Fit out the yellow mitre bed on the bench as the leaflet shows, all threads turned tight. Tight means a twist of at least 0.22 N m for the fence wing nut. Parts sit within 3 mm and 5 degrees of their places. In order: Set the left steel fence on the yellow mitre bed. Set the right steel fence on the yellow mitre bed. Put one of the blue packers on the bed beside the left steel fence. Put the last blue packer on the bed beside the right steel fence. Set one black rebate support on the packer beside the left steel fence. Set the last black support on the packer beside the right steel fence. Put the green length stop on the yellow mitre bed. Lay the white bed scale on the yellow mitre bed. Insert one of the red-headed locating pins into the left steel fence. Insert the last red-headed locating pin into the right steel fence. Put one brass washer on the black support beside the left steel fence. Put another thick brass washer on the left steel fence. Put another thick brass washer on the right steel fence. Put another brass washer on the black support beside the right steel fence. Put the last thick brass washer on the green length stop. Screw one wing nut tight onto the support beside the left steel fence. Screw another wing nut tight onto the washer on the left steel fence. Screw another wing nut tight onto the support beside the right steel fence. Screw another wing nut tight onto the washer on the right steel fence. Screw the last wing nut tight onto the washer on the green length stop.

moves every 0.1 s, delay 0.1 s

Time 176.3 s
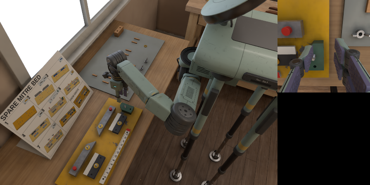C552 R479727431502600498542501591036e538675363

R504500552
R505500553
R507501552e462492526
R509500551e458505526
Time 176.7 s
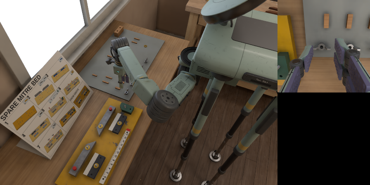C552 R481727454501600498541501591036e522669372

R511500552e459504530
R512500552501499500500e463498534
R513500550e462505537
R515500551e464504540
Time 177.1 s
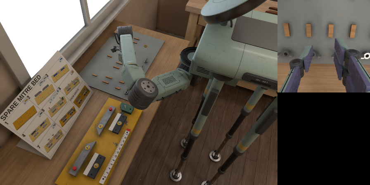C552 R486727477501600498541501591036e504668386

R516500550501500501500e470498543
R518500550501499501500e469505546
R519500548e473506547
R519501549e480497550
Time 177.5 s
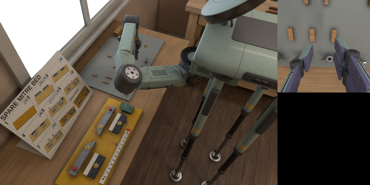C552 R494727499501600499540501592036e489669406

R519500549501500500500e485495551
R520499550e483508554
R519500549e486511554
R519501548e494501553
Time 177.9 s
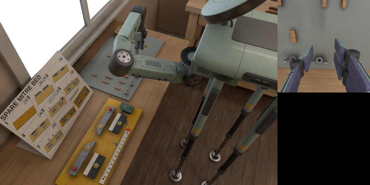C552 R503727520501600499540500592036e481670430

R519501547501499501500e500496551
R518503546
R516511540
R512518531
